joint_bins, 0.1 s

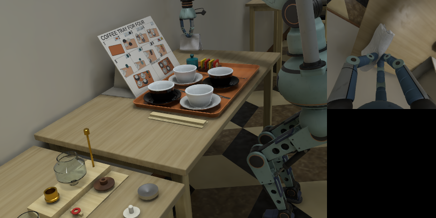R joints 22 49 49 7 73 -114, 596 -235 870, 0 5 -100, 0 100 5, 3, tips 0 -18 146, 5 0 149, -5 0 149. Torso joints 190. Base. Camera -274 1496 1305, 49 -77 -41, -86 -49 -11

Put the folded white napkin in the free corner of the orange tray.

126 112 156 128 116 129 25 128 128 128 128 128 128 128 128 128 128 128 128 128
